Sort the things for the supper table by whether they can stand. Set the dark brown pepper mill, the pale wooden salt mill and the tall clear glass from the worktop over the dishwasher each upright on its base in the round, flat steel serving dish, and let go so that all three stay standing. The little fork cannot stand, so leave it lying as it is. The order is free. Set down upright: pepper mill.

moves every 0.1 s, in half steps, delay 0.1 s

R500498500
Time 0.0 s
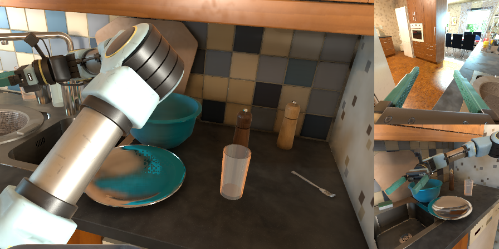C526 R375556407406515469470508595080e486527355

R511500500499504499500
R527504501497510497500
R552508506496518493500
R574512510493524490500
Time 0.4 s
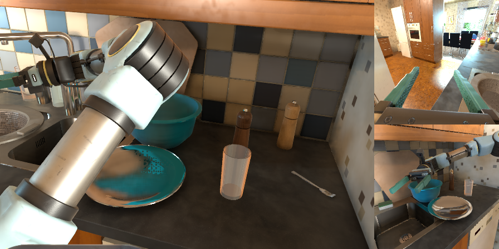C526 R379556408405516473475510596080e487526353

R591514513491530489500
R596516513493532487500
R602516513491534486500
R599516513490532487500e516470426
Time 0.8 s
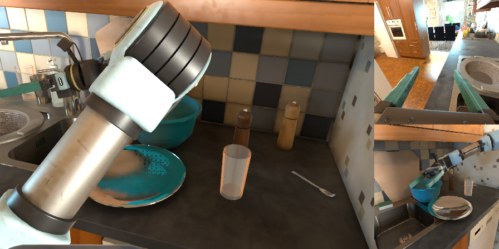C526 R399560411403523494498517599080e494519338

R602518513490534487500
R601518514491532486500
R602516513491532486500
R601516514493534487500
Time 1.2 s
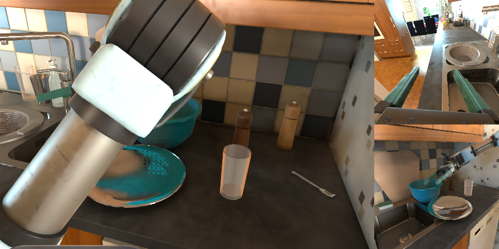C526 R421564415407533516525523594080e496512323

R602518513493534487500
R602518513490532487500e488480461
R603518514490532487500e487482468
R603518514491534486500e484482473
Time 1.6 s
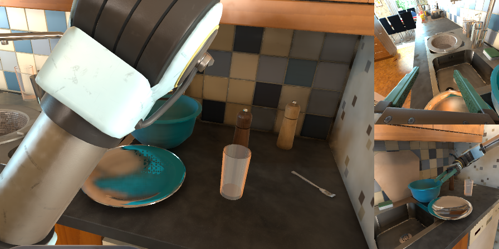C526 R443568418417543536550526583080e493507313

R603518514491534486500e483484478
R605518513490534487500e484488485
R605518513490534487500e486490489
R602518513491532486500e489490495
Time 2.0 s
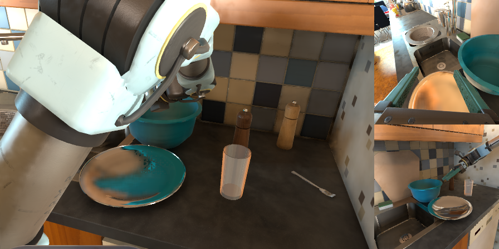C526 R466572421433553552571525566080e490504308

R605518513491534486500e490492499
R608518512491534486500e492496503
R608518512491534486500e492498509
R608518512491534486500e493498513
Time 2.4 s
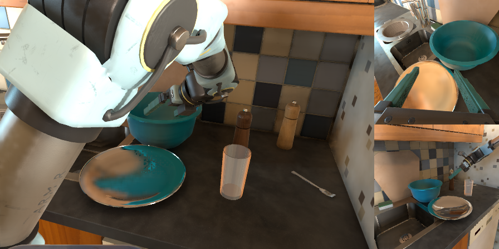C526 R489577425453563562587521545080e489503307

R606518511491536486500e496500516
R606518511488534486500e497502520
R606518511490534485500
R606518511491534486500
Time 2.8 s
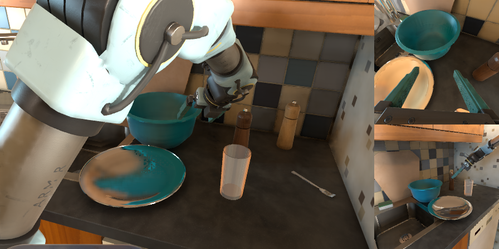C526 R513581428476571566597514520080e488503311

R605516510491534486500
R602518510491534486500
R589516509493530487500
R572514509493524490500
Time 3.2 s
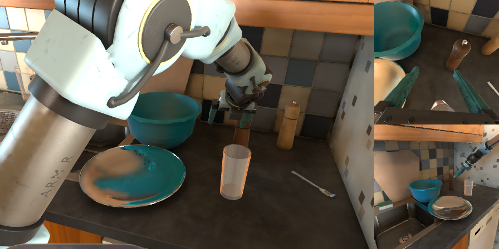C526 R535585430499576565600505495080e488505318

R551514511494518492500
R529512514497514494500
R513508510499508496500
hold
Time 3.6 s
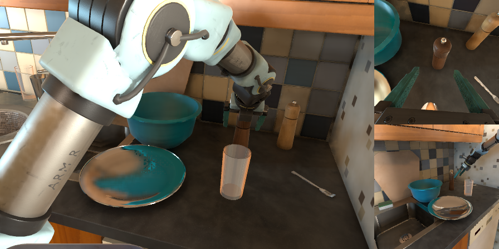C526 R545588433511578561598500482080e488507325

R500500500
R500498500
hold
R503504506
R507514518
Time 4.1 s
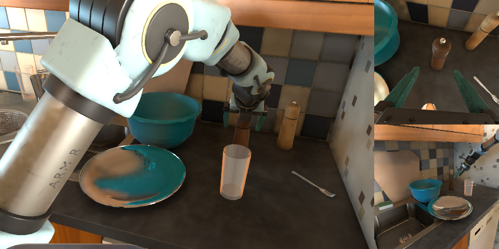C526 R545588434512578561598500482080e488508326

R512526534
R516536546
R516540552e529546542
R514542555
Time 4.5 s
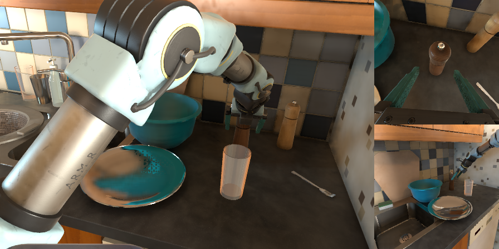C526 R548595442511578561598500482080e491513333

R511536549
R508530544
R506522531
R503516523
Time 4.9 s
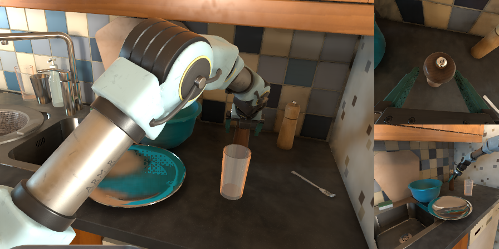C526 R550603452511578561598500482080e495523342

R502508513
hold
hold
hold
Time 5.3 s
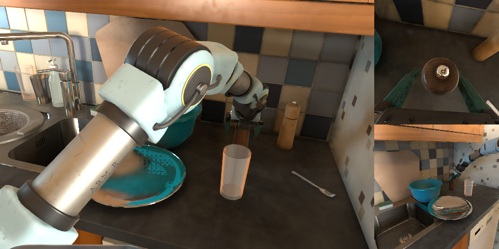C526 R551605455512578561598500482080e496526345

hold
hold
R500496497
hold
R499496499
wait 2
R499498499500500500460
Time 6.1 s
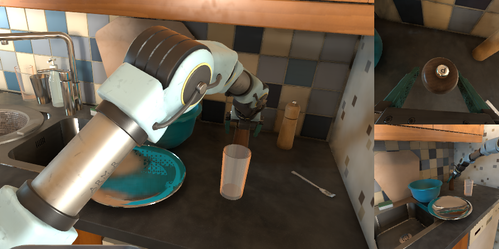C526 R551604454512578561598500482080e496526345

R499498499500500500460
R500498500500500500460
R501498499500500500460
R500498497500500500460
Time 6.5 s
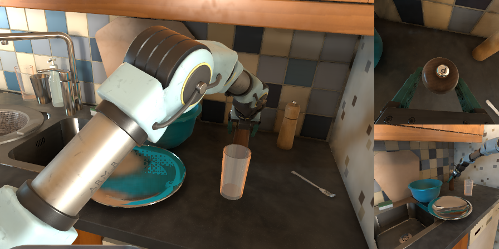C526 R551604455512578561598500482060e496526345

R499498499500502500460
R499498499500500500490
R499498499500500500490
R499494499500500500490
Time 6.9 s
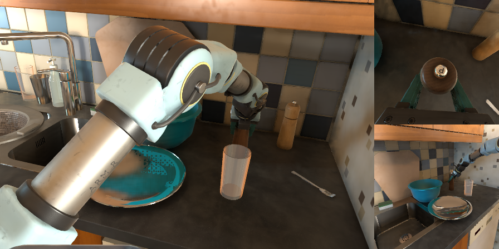C526 R551604454512578561598500481046e496526345

R496482501
R492464500500498500500
R477446495500496500500
R463434486500496500500
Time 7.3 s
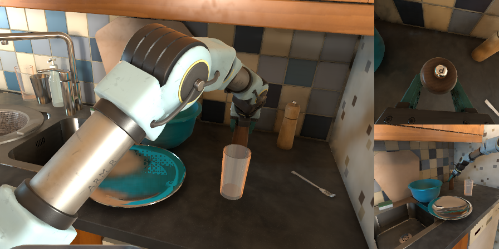C526 R550601455511579561598500482046e495524345

R440442470500494500500
R421458455500494500500
R413472443500494500500e458436437
R410482441501494501500e459442436
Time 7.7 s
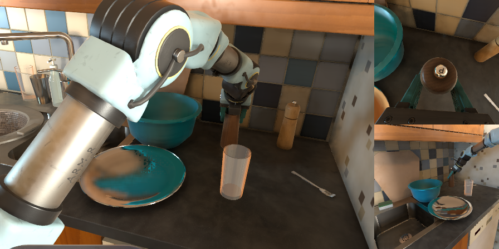C526 R538590449509578562599500486046e487513337

R409488439500492503500
R407492443499492501500
R407494449500494500500
R402496455500494500500
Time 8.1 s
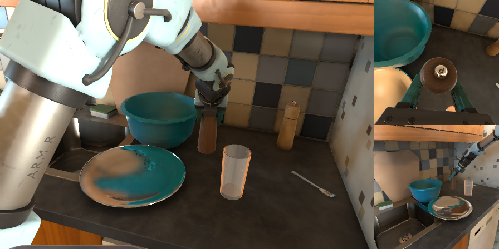C526 R518588436506578562600500491046e477501324

R398496465499492501500
R396496475499492501500
R394498486499494501500
R392500496500494500500
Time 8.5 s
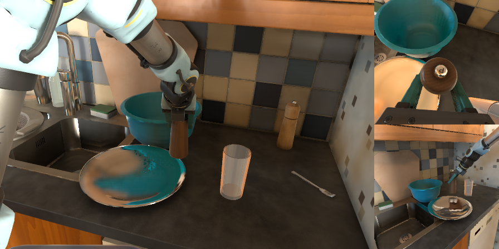C526 R497587428503578563600500495046e465494315

R393504505500494500500
R395508510500494500500
R405518514500492500500
R421528515
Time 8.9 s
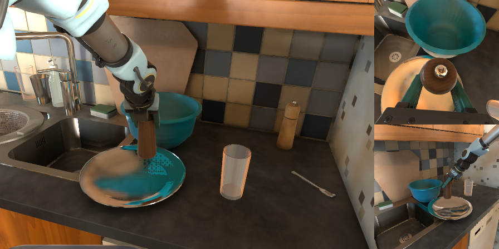C526 R473589428500578562600500500046e455492314

R445540514499494501500
R471542513
R487534510
R494524506500498500500
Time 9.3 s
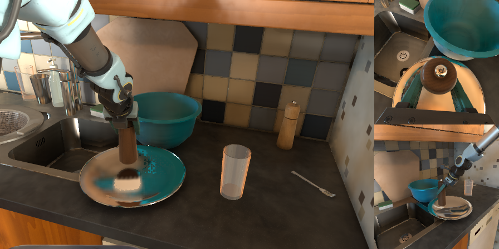C526 R461597431497578562600500504046e454493320

R499512501
hold
hold
hold
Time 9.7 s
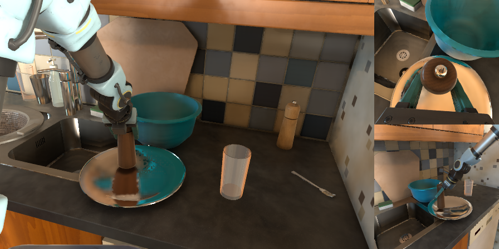C526 R460601432497579562600500505046e456494323

R500500500
R500504500
R501508499
R500508497
R499506499
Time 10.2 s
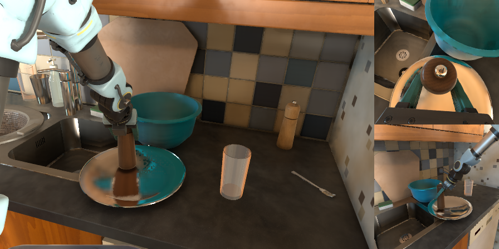C526 R460602432497578562600500505046e456495324

R500504500
R501504499
R501504499
R501502499
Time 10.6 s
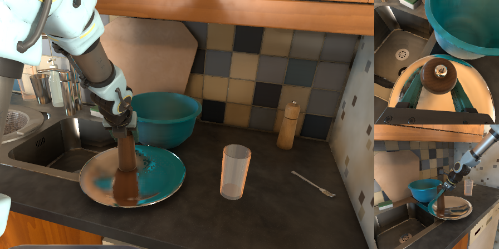C526 R460603432497579562600500505046e457495325

R501504499
R500498500
hold
hold
hold
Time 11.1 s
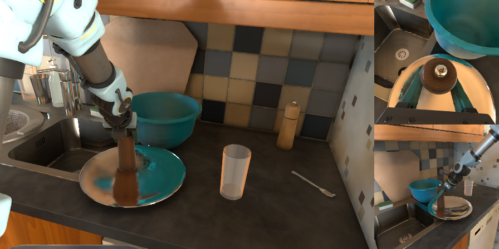C526 R460604432497579562600500505046e457495325

hold
hold
R501498499501500499522
hold
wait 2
